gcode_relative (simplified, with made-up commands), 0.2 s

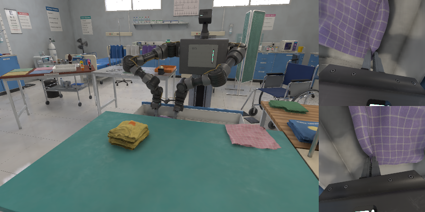R 350 -307 676, 8 0 -100, 100 -1 8, 3. L 350 -160 676, 8 -21 -97, -100 -1 -8, 8. Base. Camera 1576 63 1277, -89 -25 -37, -27 96 0

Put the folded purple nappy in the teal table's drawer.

T1 G91 G1 X-0.6 Y0.7 Z-0.3 A0.0 B0.0 C0.0 S0.0
T2 G91 G1 X-0.1 Y0.0 Z-0.3 A0.0 B0.5 C-0.1 S5.6
